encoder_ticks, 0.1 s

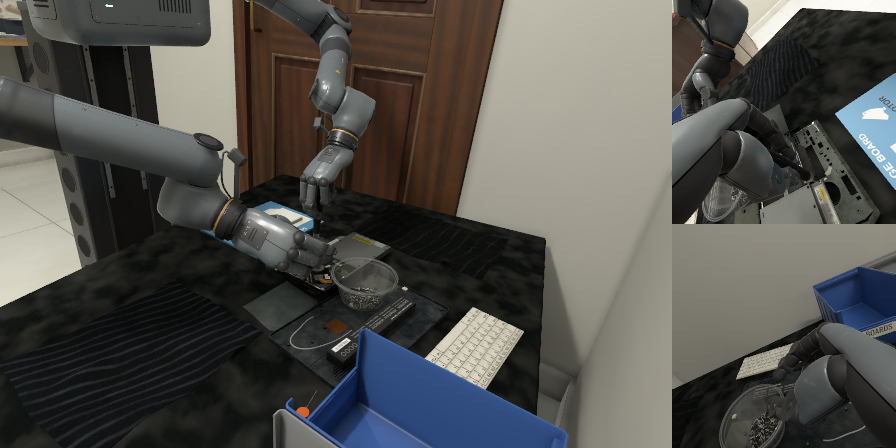R joints 37 47 -74 100 152 33 -17, 546 -8 635, 30 81 -50, 94 -34 1, 9, tips 17 29 123, 25 64 125, 6 44 75, -13 40 67. L joints 25 66 -60 117 79 -43 -44, 412 151 612, 1 3 -100, -6 100 3, 8, tips 17 -33 123, 24 -58 124, 6 -58 124, -14 -43 56. Torso joints 527. Base. Camera 883 -469 960, -50 74 -44, 81 59 7
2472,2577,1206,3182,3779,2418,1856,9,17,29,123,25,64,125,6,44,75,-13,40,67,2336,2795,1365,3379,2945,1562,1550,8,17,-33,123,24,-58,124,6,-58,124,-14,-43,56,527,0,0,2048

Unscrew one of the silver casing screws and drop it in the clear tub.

2472,2577,1205,3182,3780,2419,1855,8,17,29,123,25,64,125,6,43,75,-13,41,67,2207,2791,1408,3431,2619,1640,1951,0,22,-70,105,22,-36,114,6,-41,115,-13,-42,57,527,0,0,2048
